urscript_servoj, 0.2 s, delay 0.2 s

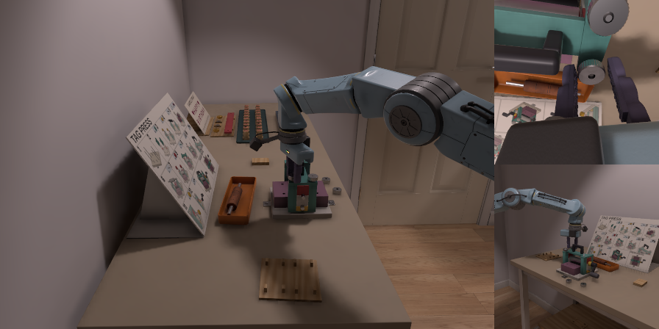R joints -7 68 -15 37 -12 91 76, 771 34 122, -1 1 -100, -96 27 1, 30. Torso joints 581. Base. Camera 127 605 529, 76 -51 -41, -57 -82 -3
servoj([-0.1198, 1.1951, -0.2622, 0.6419, -0.2142, 1.5909, 1.3265])
rq_move(150)
set_torso([0.581])
set_base([0.000, 0.000, 0.0000])

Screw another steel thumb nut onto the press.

servoj([-0.0928, 1.1769, -0.1102, 0.6658, -0.3397, 1.5602, 0.5380])
set_base([0.000, 0.000, -0.0002])
